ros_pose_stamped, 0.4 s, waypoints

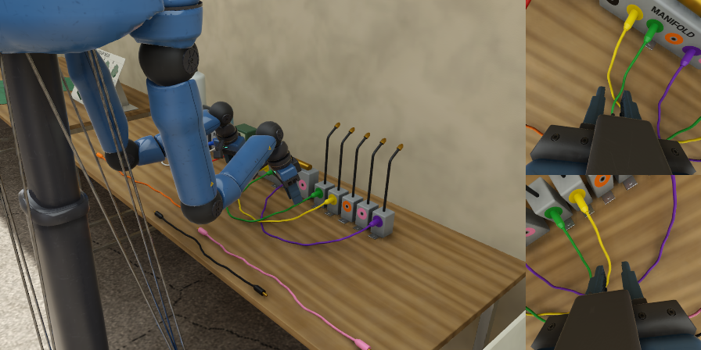R 526 -119 114, 35 -13 -93, -34 -94 0, 28. L 527 166 114, 34 13 -93, 34 -94 0, 28. Base. Camera -422 -1090 822, 59 69 -43, 76 -65 0
right_pose: {position: {x: 0.5258, y: -0.1193, z: 0.1137}, orientation: {x: 0.967, y: -0.171, z: 0.187, w: 0.031}}
right_gripper: {position: 0.0277}
left_pose: {position: {x: 0.5275, y: 0.1660, z: 0.1142}, orientation: {x: -0.968, y: -0.168, z: -0.184, w: 0.033}}
left_gripper: {position: 0.0277}
base: {forward: 0.0000, left: 0.0000, turn_left: 0.000}

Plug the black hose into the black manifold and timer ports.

right_pose: {position: {x: 0.3844, y: -0.1806, z: 0.1234}, orientation: {x: 0.909, y: -0.365, z: 0.189, w: 0.073}}
left_pose: {position: {x: 0.3848, y: 0.1793, z: 0.1247}, orientation: {x: -0.915, y: -0.350, z: -0.186, w: 0.075}}
base: {forward: 0.0002, left: 0.0000, turn_left: 0.000}
